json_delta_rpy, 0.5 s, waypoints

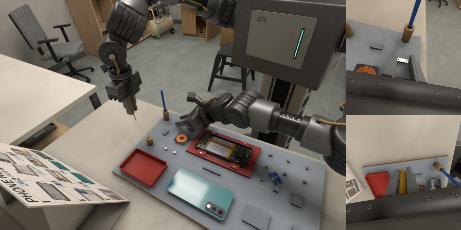R 636 -206 139, 0 0 -100, -94 -35 0, 14. L 494 -127 37, 22 -79 -58, -96 -27 0, 25. Camera 849 308 552, -45 -61 -65, -74 66 -10

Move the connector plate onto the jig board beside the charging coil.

{"right": {"position": {"x": 0.3, "y": -0.1, "z": 0.7}, "grip": 0.00}, "left": {"position": {"x": 0.0, "y": -0.1, "z": -2.0}, "rotation": {"roll": -0.6, "pitch": -0.3, "yaw": 0.3}, "grip": 0.36}}
